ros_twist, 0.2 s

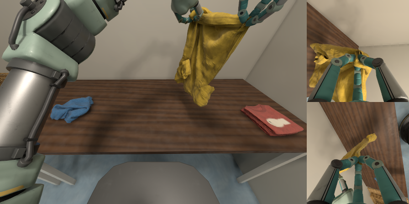R 450 -250 1290, 47 -8 -88, -49 80 -33, 1, tips 0 -8 146, 7 5 148, -7 6 146. L 646 -159 1290, 68 -56 -46, 51 -9 86, 4, tips 0 7 147, 7 -7 146, -11 -7 146. Base. Head 0 40. Camera 110 -2 1293, 76 0 -65, 0 -100 0

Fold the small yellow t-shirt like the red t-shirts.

right_twist: {linear: {x: 0.000, y: 0.000, z: 0.000}, angular: {x: 0.00, y: 0.00, z: 0.00}}
right_gripper: {position: 0.045}
right_thumb: {thumb_x: 0.000, thumb_y: 0.000, thumb_z: 0.000}
right_index: {index_x: 0.000, index_y: 0.000, index_z: 0.000}
right_middle: {middle_x: 0.000, middle_y: 0.000, middle_z: 0.000}
left_twist: {linear: {x: 0.000, y: 0.000, z: 0.000}, angular: {x: 0.00, y: 0.00, z: 0.00}}
left_gripper: {position: 0.042}
left_thumb: {thumb_x: 0.000, thumb_y: 0.000, thumb_z: 0.000}
left_index: {index_x: 0.000, index_y: 0.000, index_z: 0.000}
left_middle: {middle_x: 0.000, middle_y: 0.000, middle_z: 0.000}
cmd_vel: {linear: {x: 0.000, y: 0.000}, angular: {z: 0.00}}
head: {pan: 0.00, tilt: 0.00}
